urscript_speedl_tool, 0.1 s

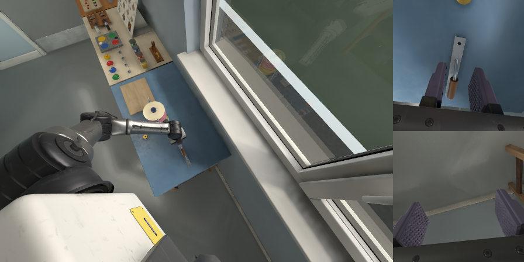R -248 836 -444, 0 100 0, -32 0 95, 94. L -112 901 291, -1 100 1, 89 0 46, 34. Base. Head 46 69. Camera 1002, 0 93 36, 100 0 0

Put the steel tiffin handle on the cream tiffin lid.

speedl(in_tool([0.000, 0.000, 0.000, 0.00, 0.00, 0.00]), a=5) # right
rq_move(0) # right
speedl(in_tool([-0.180, -0.001, 0.064, 0.00, 0.00, 0.00]), a=5) # left
rq_move(164) # left
set_base([0.000, 0.000, 0.00])
set_head([0.00, 0.00])
